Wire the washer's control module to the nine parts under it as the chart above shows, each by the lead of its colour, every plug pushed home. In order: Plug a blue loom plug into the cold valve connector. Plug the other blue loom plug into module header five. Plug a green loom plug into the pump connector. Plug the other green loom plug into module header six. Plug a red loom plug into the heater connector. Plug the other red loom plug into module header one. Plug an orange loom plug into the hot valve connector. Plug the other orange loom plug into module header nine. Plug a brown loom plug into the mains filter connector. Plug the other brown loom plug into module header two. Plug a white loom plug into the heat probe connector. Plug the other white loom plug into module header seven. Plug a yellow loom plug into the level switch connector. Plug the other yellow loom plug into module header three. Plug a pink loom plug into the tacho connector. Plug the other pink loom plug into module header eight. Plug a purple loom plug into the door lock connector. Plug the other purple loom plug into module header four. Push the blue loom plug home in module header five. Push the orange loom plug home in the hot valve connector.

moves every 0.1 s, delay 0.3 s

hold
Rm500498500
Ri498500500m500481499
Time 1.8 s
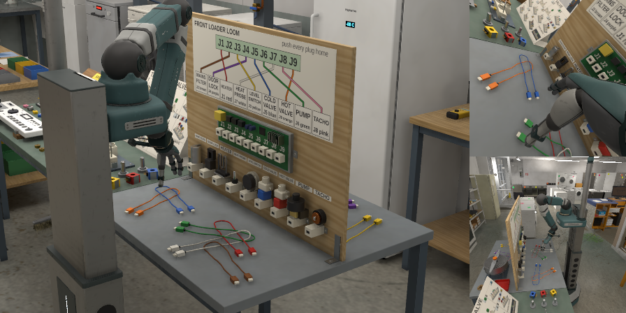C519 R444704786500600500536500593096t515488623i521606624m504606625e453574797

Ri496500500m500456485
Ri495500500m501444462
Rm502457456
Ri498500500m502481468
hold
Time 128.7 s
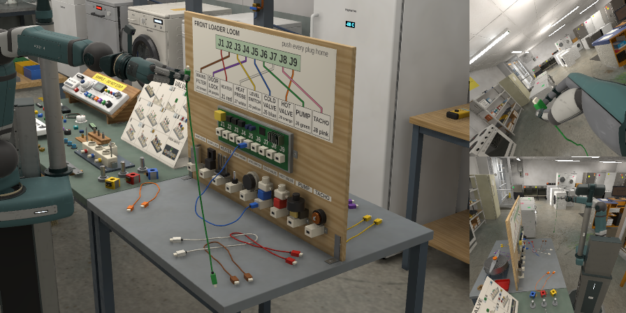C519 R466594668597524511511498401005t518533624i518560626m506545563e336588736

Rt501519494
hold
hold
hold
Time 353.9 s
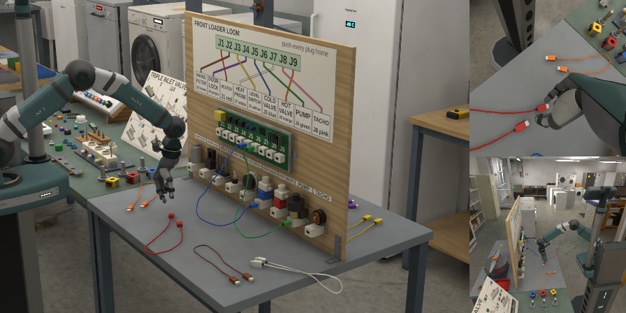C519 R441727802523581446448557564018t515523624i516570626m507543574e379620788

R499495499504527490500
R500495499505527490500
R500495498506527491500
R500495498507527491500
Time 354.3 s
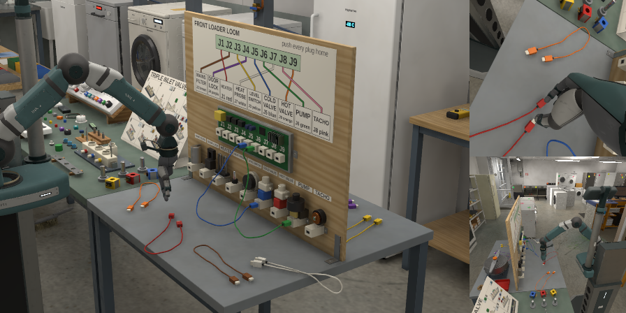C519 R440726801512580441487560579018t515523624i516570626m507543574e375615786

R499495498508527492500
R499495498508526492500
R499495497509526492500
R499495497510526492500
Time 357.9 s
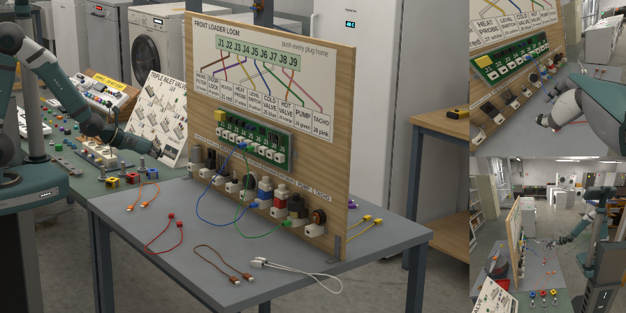C519 R432689803541560569582510443018t515523624i516570626m507543574e332588769

hold
B501500499
B506500493
B515500481
B526499470
B535499461
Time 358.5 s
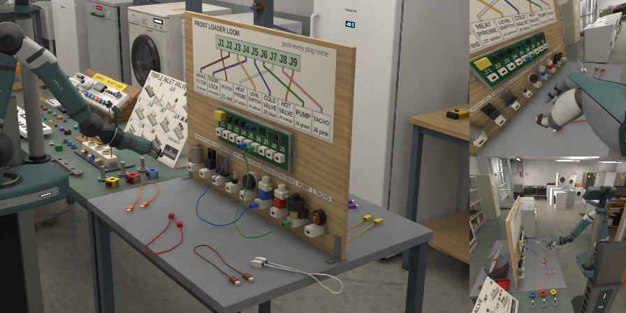C519 R432689803542558569581511442018t515523624i516570626m507543574e332588769

B543499453
R500500499 B550498443
B555498435
B557497431
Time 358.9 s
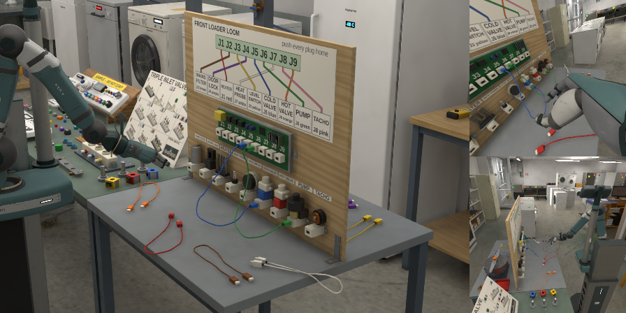C519 R440689781549558565574511434018t515523624i516570626m507543574e337588757

B556497429
B554497432
B550498437
B545498443
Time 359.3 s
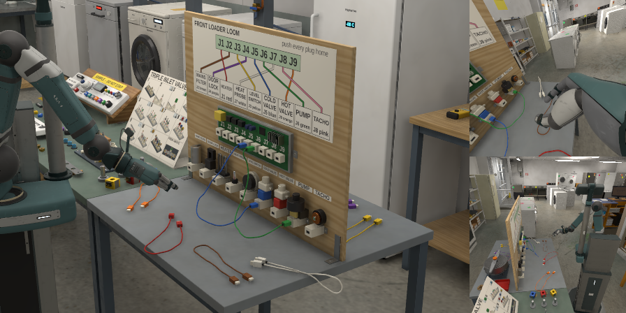C519 R451689728562558552557511419018t515523624i516570626m507543574e345588731

B537499452
B528500465
B517500478
B507500490
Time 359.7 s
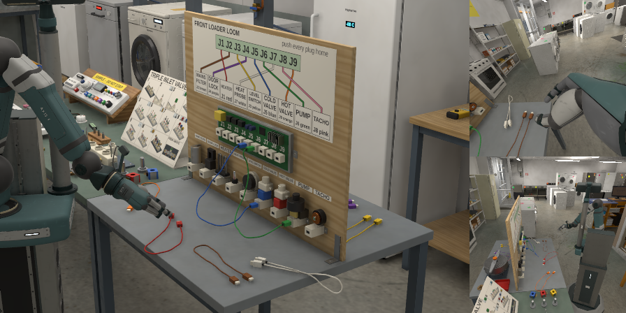C519 R450689683571558539541511409018t515523624i516570626m507543574e347588706

R500500502 B507500505
B517501522
B530501541
R500501497 B541502555
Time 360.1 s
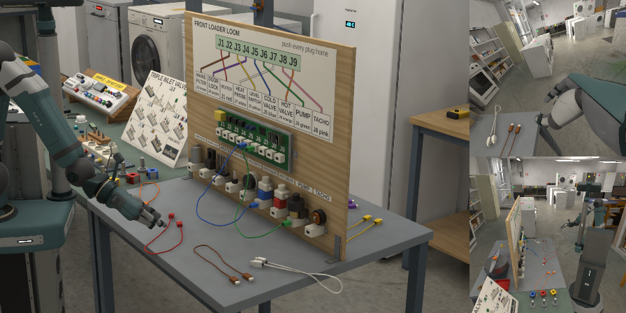C519 R448689671573558536537511408018t515523624i516570626m507543574e346588696

R500500500 B548503565
B550504570
R501500500 B548504567
B544503559
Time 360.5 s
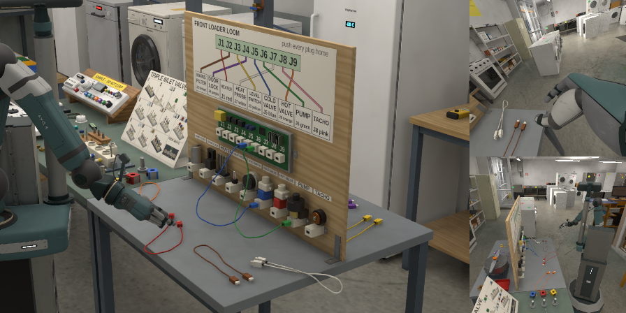C519 R455689673568558545548511413018t515523624i516570626m507543574e350588686

B536502547
B525502533
B513501518
R499499501 B503501509
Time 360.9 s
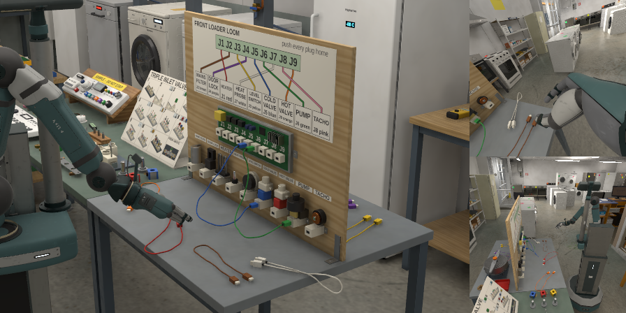C519 R464689678558558557564511424018t515523624i516570626m507543574e358588671

B499501516
B499501532
B500501548
R500500500 B500501559
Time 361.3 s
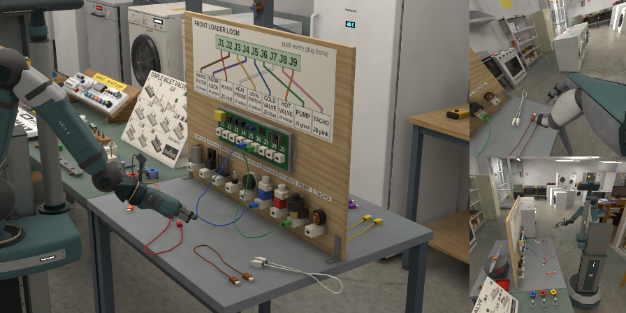C519 R466689680555558560568511427018t515523624i516570626m507543574e362588666

B500501567
R499500501 B500501570
B500501570
B500501565
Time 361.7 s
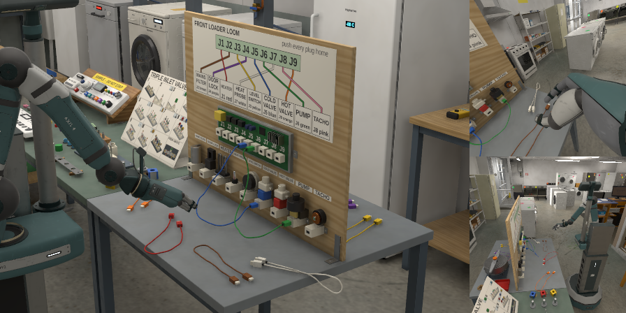C519 R464689700545558568578511439018t515523624i516570626m507543574e363588669

B500501557
B499501545
R500500499 B499501531
B500501515
